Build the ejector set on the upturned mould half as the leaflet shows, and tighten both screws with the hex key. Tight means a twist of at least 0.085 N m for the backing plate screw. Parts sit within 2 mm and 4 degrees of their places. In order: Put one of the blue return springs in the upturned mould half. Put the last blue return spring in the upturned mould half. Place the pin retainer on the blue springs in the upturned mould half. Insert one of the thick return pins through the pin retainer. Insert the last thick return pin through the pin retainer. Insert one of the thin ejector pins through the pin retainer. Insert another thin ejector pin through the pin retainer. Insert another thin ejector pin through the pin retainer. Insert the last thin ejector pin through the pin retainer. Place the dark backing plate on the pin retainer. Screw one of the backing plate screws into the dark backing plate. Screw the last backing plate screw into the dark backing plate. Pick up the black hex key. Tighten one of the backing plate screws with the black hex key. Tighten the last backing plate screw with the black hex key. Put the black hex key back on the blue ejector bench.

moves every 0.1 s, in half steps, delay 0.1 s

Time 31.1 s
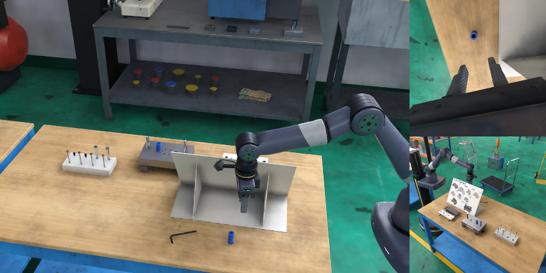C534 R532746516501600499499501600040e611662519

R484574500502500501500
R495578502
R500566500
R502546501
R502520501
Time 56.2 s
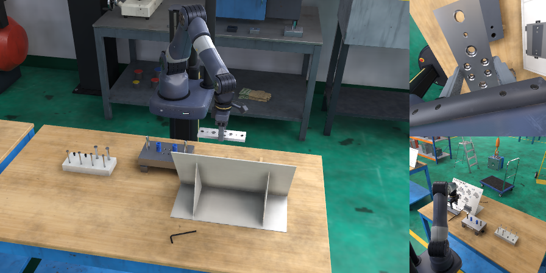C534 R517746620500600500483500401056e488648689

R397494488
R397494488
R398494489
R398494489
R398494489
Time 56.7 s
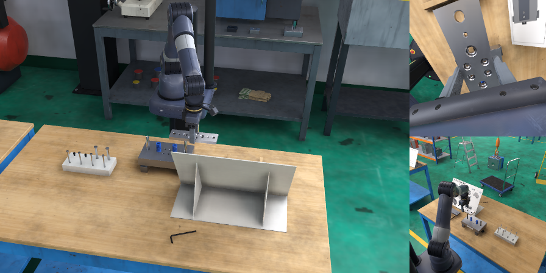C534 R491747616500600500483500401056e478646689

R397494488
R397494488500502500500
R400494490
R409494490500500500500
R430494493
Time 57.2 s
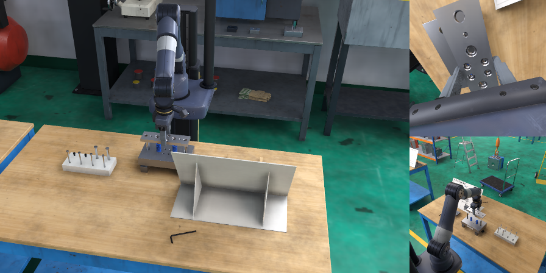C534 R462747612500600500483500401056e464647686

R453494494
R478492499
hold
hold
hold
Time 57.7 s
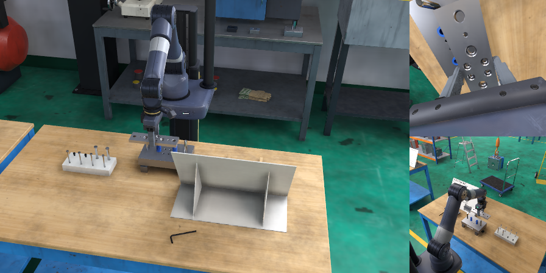C534 R455747611500600500483500401056e462648685

R513494517
R528496532
R538494542
R541496546
R534500538
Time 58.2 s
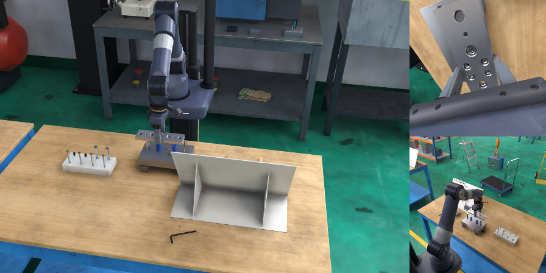C534 R463748619500600500483500401056e465644691

R522504526
R510508515
R502512508
R501512503
R499512502
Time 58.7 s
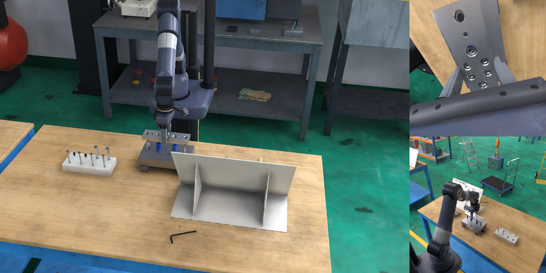C534 R466752623500600500483500401056e466643692

R499512502
R499518502
R499518502
R499516502
R499506502
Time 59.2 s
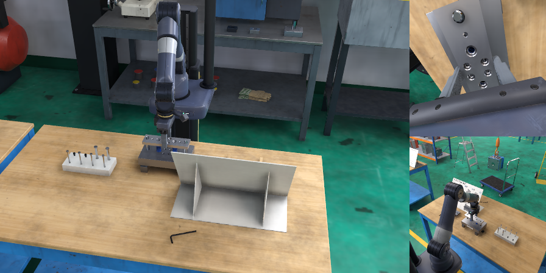C534 R466758623500600500483500401056e466645688

hold
hold
R499498502500500500514
R499498502500500500512
hold
hold
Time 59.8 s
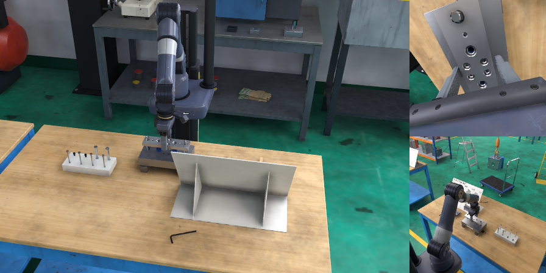C534 R466759623500600500483500401068e466646687

hold
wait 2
R499480502
R497460501500500500503
R487444502
R470442499500500500489
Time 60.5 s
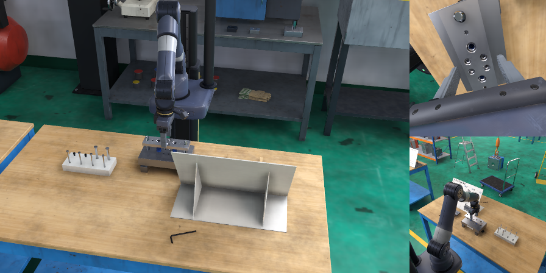C534 R466754623500600500483500401071e466645689

R442458497
R417480497500500500487
R402492495
R399498496500500500493
R396500494
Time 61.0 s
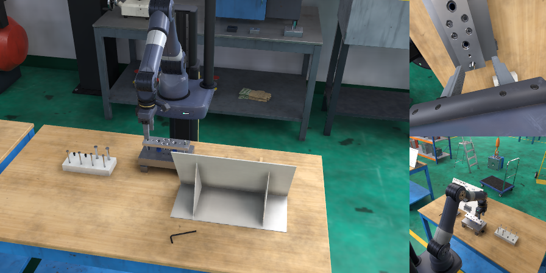C534 R446746622500600500483500401049e459643693

R396500494500500500493
R396498494
R397500495499500502493
R403506496
R419512498
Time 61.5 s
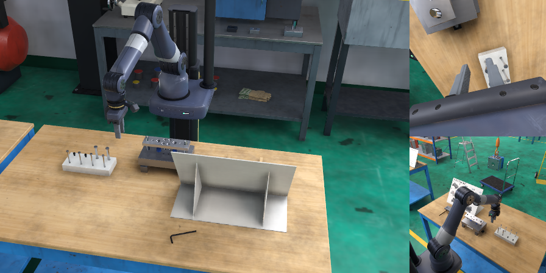C534 R415747619500600500483500401032e444649688

R444524498500500500500
R466534499
R484536500
R495532502
R501520503
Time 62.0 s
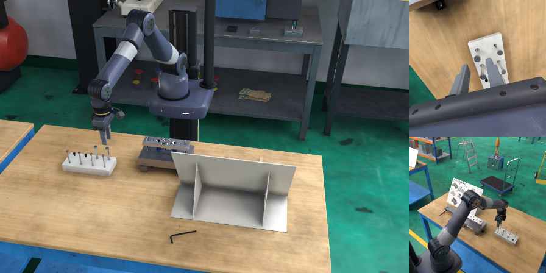C534 R406755619501600500483500401032e438654684

hold
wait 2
R499498502
R499502502
R499514502
R500528504
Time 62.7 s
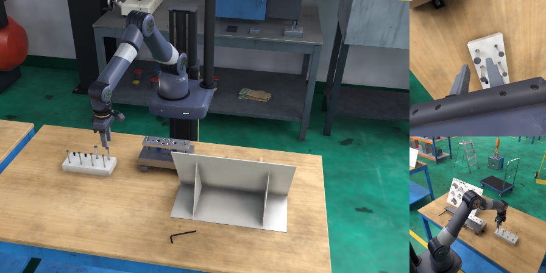C534 R406757619500600500483500401032e438655683

R498532503
R499526502
R501514503
hold
hold
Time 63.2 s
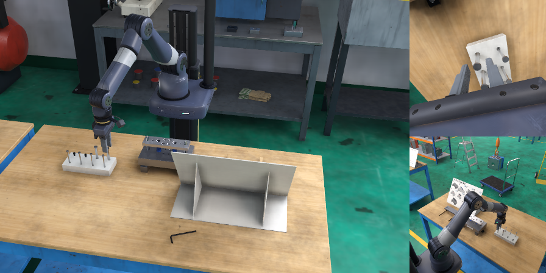C534 R406763619500600500483500401032e437657682

R500498500500500500468
hold
hold
hold
hold
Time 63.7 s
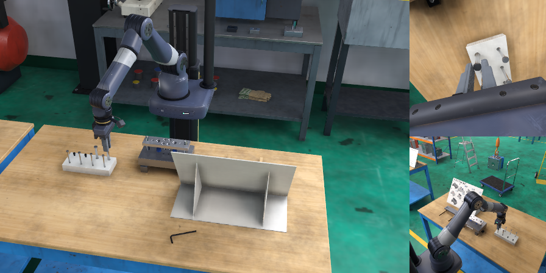C534 R406763619500600500483500401014e437657681

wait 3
R501482503
R501462503
R499444502
R499432502
R499416502
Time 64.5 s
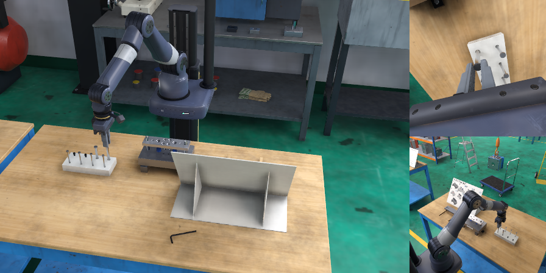C534 R406754619500600500483500401014e439653685

R503408502
R511408501
R523422504
R544442507
R567466508
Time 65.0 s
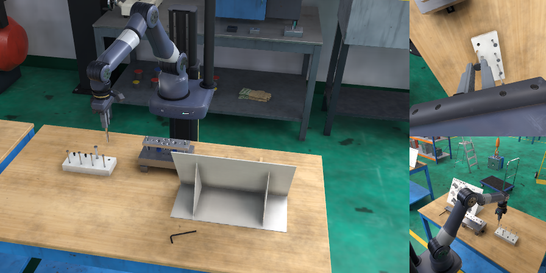C534 R408733619500600500483500401014e443647691

R586484510
R599494512
R599498512
R599498512
R599498512
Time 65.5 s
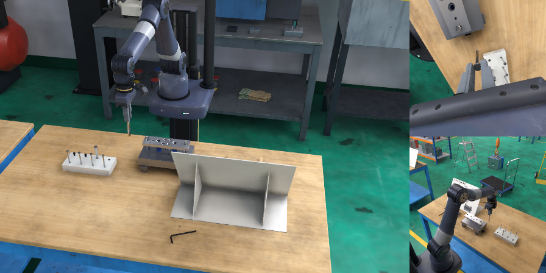C534 R434729622500600500483500401014e456640699

R600500510
R582502509
R562508508
R538518505
R516524504500500500500
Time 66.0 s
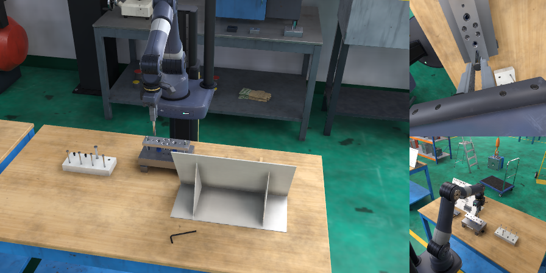C534 R457730624500600500483500401014e463638701

R503516502
hold
hold
R497508501
R497520501
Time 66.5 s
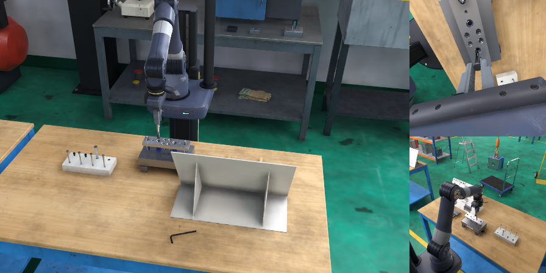C534 R458733624500600500483500401014e463639700

R499522502
R499520502
R499526502
R499532502
R498538503
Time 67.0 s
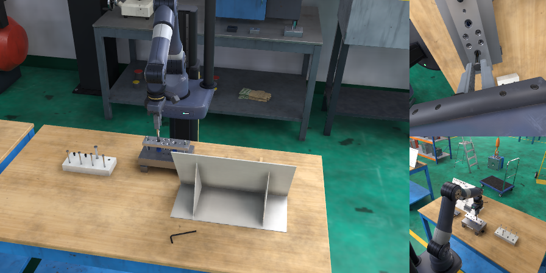C534 R458740624500600500483500401014e463640698

R499540502
R499542502
R499540502
R499538502
R499532502
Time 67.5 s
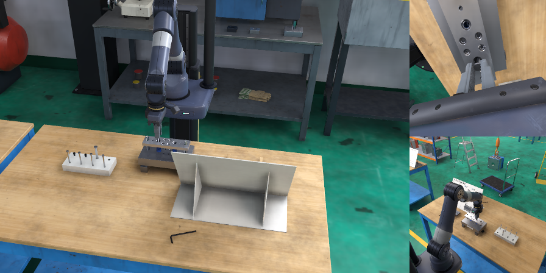C534 R458752624500600500483500401014e463644691

R499518502
hold
hold
R499498502500500500515
R499498502500500500510
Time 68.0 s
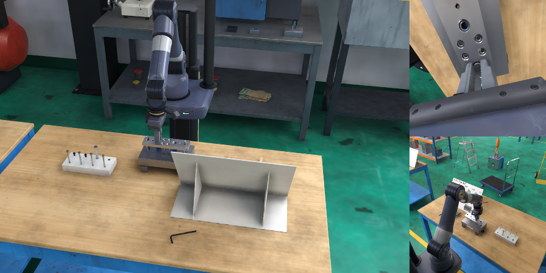C534 R458756624500600500483500401015e463644690

hold
hold
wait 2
R499480502
R496462503
R478454502
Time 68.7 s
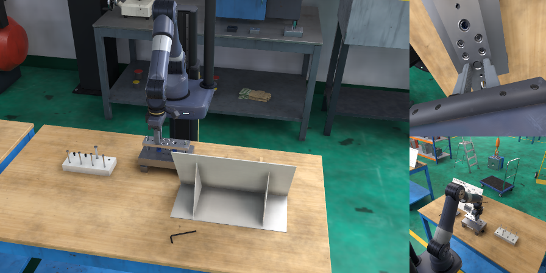C534 R458754624500600500483500401024e463644691

R454458500500500500505
R426474497
R405490497
R396498497
R396498497
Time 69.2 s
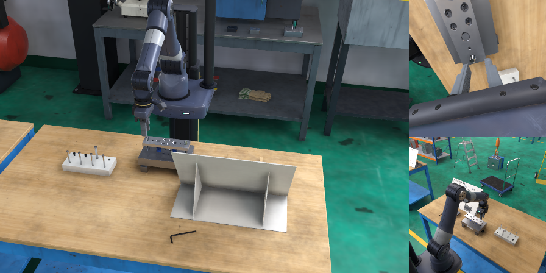C534 R440746623500600500483500401029e454643693

R394500497
R395500498
R398500498
R396500497500500500505
R403504496
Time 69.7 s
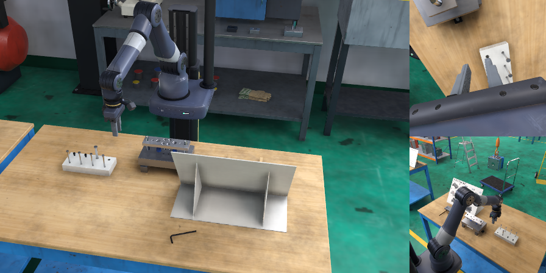C534 R414746622500600500483500401029e444648690

R414510498
R443522500499500502497
R465534501
R484536500
R493532501
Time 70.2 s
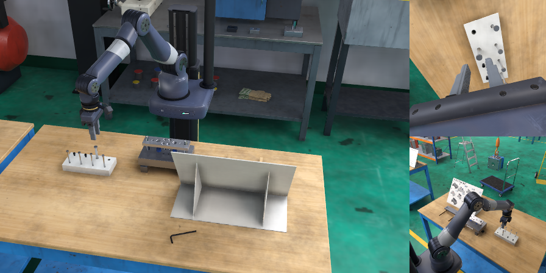C534 R394752621500600500483500401031e433656685

R499518502
R501504503
hold
R502498501
hold
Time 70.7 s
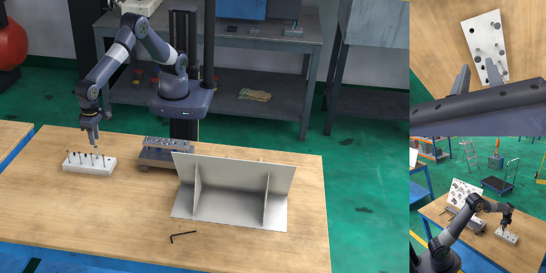C534 R393756621500600500483500401031e432657685

hold
hold
R502500501
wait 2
R501498503
hold
R501506503
R501524503
R501534503
R500532500
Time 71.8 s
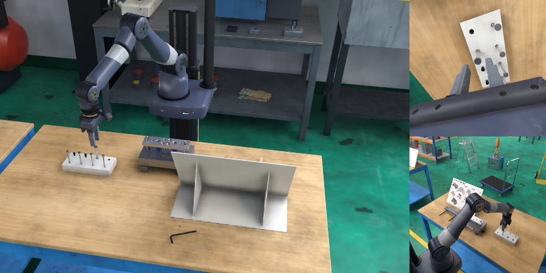C534 R393759621500600500483500401031e431659683

R500520500
R501508503
R501500503
hold
R501498503500500500469
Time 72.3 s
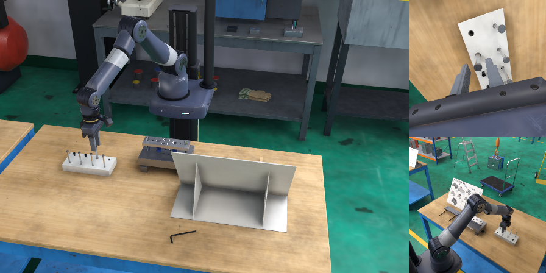C534 R393763621500600500483500401031e431660682

hold
hold
R500498500
hold
hold
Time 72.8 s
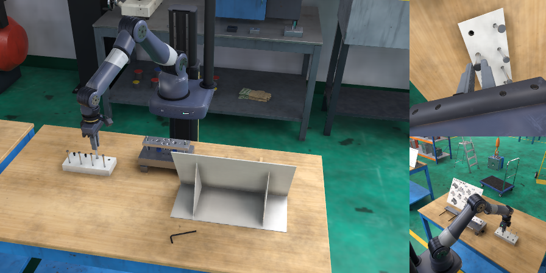C534 R393763621500600500483500401014e431660682

hold
hold
R501480503
R501460503
R499440502
R499426502
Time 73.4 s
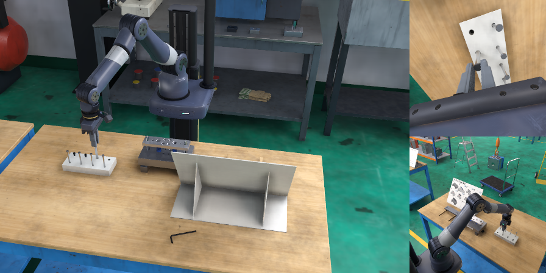C534 R393758621500600500483500401014e432658684

R501410503
R503400502
R515406502
R531424502
R557448500
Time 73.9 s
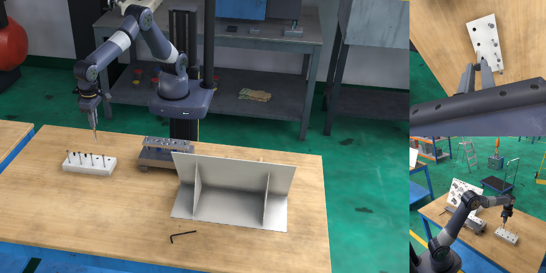C534 R397732621500600500483500401014e438649691

R580472501
R596488501
R605496502
R608498504
R606498503
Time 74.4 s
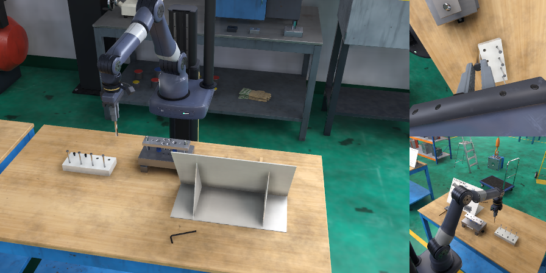C534 R423728621500600500483500401014e450642696

R607498501
R605500502
R607498501
R603498501
R605498502
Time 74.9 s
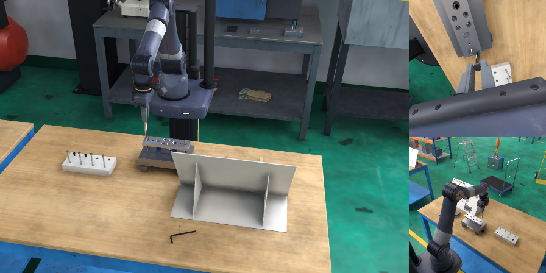C534 R449728621500600500483500401014e460639699

R602500502
R591502501
R572508502
R543518501498502499500
R517524503
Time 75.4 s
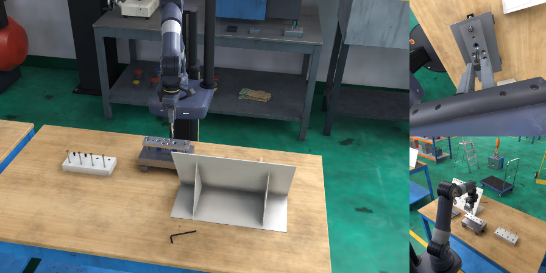C534 R474731621500600500483500402014e469639699

R503514502
R499504502
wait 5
R497498501
hold
hold
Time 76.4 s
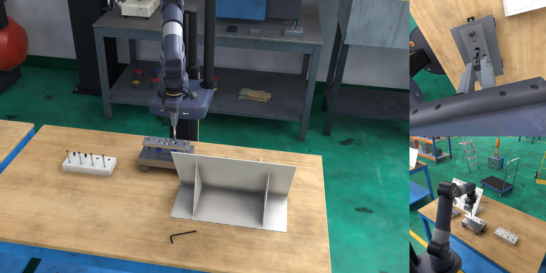C534 R475733621500600499482499402014e469639698

hold
R500510504
R499520506
R499522506
R499520502
R499526502
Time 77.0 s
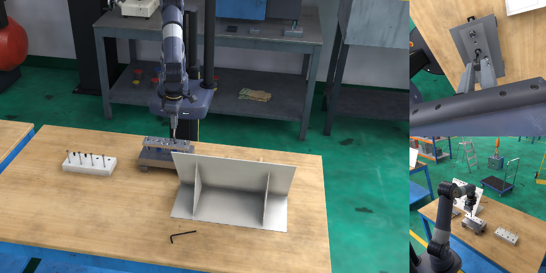C534 R475738622500600499482499402014e469640697

R499534502
R499538502
R499540502
R499540502
R499542502
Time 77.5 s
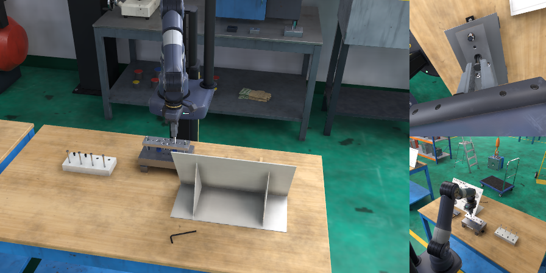C534 R475747622500600499482499402014e470642693

R497540501
R497534501
R499518502
hold
hold
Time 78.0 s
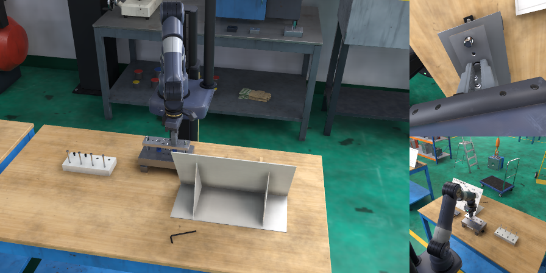C534 R475756621500600499482499402014e470645688

R499498502500500500515
R499498502500500500510
hold
hold
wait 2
R499482502
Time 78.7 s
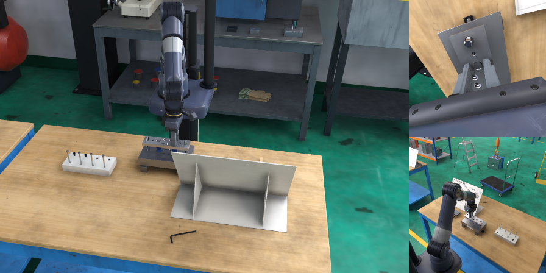C534 R475756622500600499482499402024e470645689

R495462502
R480454498
R460458494
R432474487
R410492484
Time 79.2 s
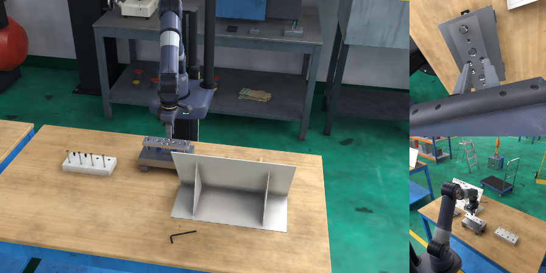C534 R466746620500600499482499402024e466643692

R400498482
R402498482500498500505
R401498481
R399500480
R402500482500500500497
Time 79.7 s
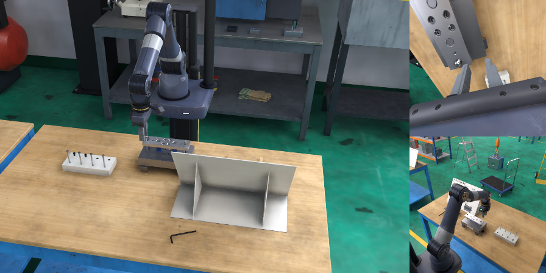C534 R439746614501600500483500401029e454647687

R401500483
R400500482
R401500481
R413504483
R421512485
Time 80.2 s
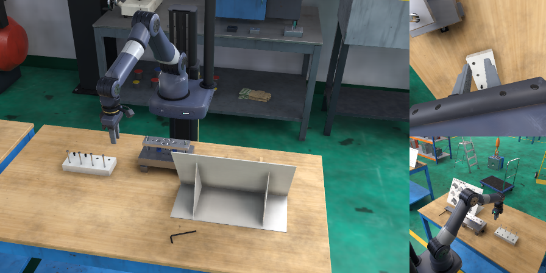C534 R412746609501600500483500401026e442656681

R446524490
R470532497
R487534499
R496532500
R499518502
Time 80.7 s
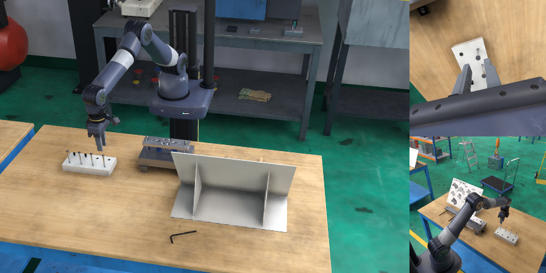C534 R403755607501600500483500401026e436662677

hold
R501498503
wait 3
R502498501
R503498502
hold
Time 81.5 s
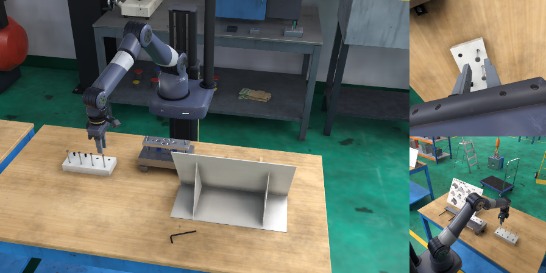C534 R404756607500600500483500401026e436662677

hold
hold
R499516502
R499532502501500503500
R499536502
R502526501
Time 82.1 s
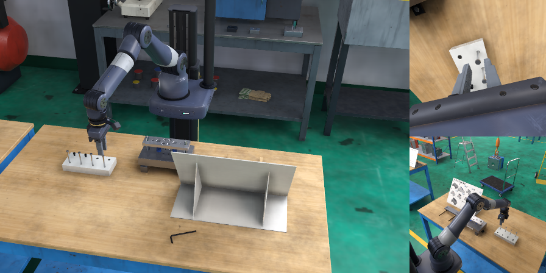C534 R404760607499600500483500401026e436664675

R501514503
hold
hold
R500498500498500499474
hold
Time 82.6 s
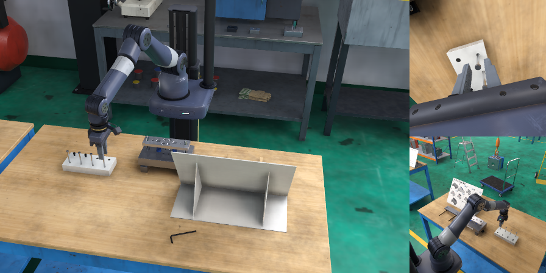C534 R404763607499600500483500401026e436665675

R501498503
R501498503
hold
hold
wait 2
R501480503
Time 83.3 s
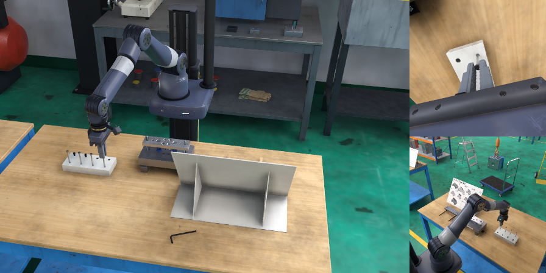C534 R404763607500600500483500401010e436665675

R501460503
R499444502
R499432502
R502414501
R503402502
